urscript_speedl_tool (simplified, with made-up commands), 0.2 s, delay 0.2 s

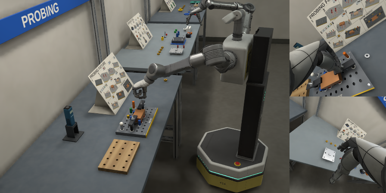R 394 702 2532, 0 100 0, -89 0 46, 104, tips 9 -10 133, 25 112 135, 7 113 135, -11 113 131. L -73 888 1578, 0 100 0, 97 0 -23, 0, tips 19 -46 122, 19 -58 124, 7 -48 69, -11 -45 61. Base. Camera 1000, -3 48 87, 100 5 0

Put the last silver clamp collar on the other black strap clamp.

right: speedl(in_tool([0.000, 0.000, 0.000, 0.00, 0.00, 0.00]), a=5)
right: rq_move(0)
right: set_thumb([0.000, 0.000, 0.000])
right: set_index([0.000, 0.000, 0.000])
right: set_middle([0.000, 0.000, 0.000])
right: set_ring([0.000, 0.000, 0.000])
left: speedl(in_tool([0.086, -0.012, 0.024, 0.00, 0.00, 0.00]), a=5)
left: rq_move(255)
left: set_thumb([-0.008, 0.039, 0.007])
left: set_index([-0.004, -0.030, 0.011])
left: set_middle([-0.002, 0.000, 0.023])
left: set_ring([0.000, 0.003, 0.028])
set_base([0.000, 0.000, 0.00])
